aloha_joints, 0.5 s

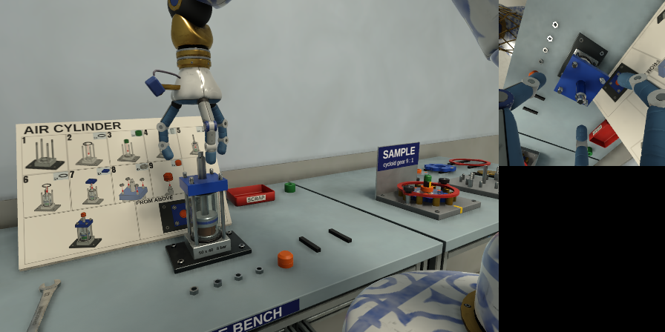R joints 1 25 26 87 -11 70 31, 520 153 1052, 0 0 -100, 100 -8 0, 104, tips 0 -60 146, 52 30 146, -52 30 146. Torso joints 528. Base. Camera 25 334 1126, 85 -49 -20, -51 -86 -4
[0.011, 0.443, 0.454, 1.515, -0.197, 1.229, 0.548, 0.73, 0.000, -0.060, 0.146, 0.052, 0.030, 0.146, -0.052, 0.030, 0.146, 0.528, 0.000, 0.000, 0.000]

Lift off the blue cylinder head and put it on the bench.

[-0.005, 0.494, 0.429, 1.612, -0.222, 1.083, 0.582, 0.74, 0.000, -0.061, 0.147, 0.052, 0.030, 0.146, -0.053, 0.030, 0.146, 0.528, 0.000, 0.000, 0.000]
